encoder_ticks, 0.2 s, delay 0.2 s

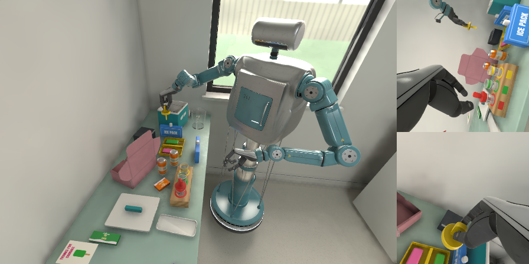R joints 18 56 -12 127 26 -106 91, 420 -405 309, 18 9 -98, 49 -87 1, 0, tips 15 35 124, 17 56 125, 7 44 63. L joints 1 46 -39 123 6 -17 -4, 399 117 208, 68 -17 -71, -29 83 -48, 6, tips 15 -32 124, 16 -62 125, 6 -44 74. Torso joints 454. Base. Camera 928 489 837, -54 -62 -57, -77 64 4
2248,2687,1913,3496,2340,843,3078,0,15,35,124,17,56,125,7,44,63,2063,2575,1602,3449,2118,1850,2003,6,15,-32,124,16,-62,125,6,-44,74,454,0,0,2048

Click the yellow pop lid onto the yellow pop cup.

2381,2563,1755,3480,2291,851,2990,0,18,62,112,21,29,112,7,45,63,2063,2575,1602,3449,2119,1851,2003,7,15,-31,125,16,-62,125,6,-43,74,454,0,0,2048
